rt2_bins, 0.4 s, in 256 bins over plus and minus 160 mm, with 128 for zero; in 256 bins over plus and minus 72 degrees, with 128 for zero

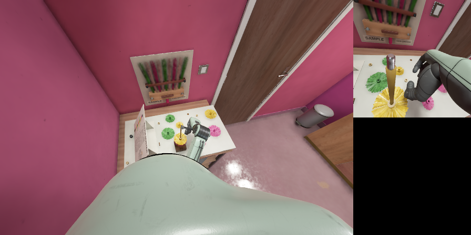R 508 -200 226, 17 30 -94, 86 -52 -1, 19, tips 22 30 129, 23 83 131, 8 52 90, -14 49 79. Base. Head -14 55. Camera 100 -19 998, 56 -14 -82, -24 -97 0

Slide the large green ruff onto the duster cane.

0 197 143 139 122 132 101 214 128 128 128 128 128 128 128 128 128 128 128 128 128 128 128 128 128
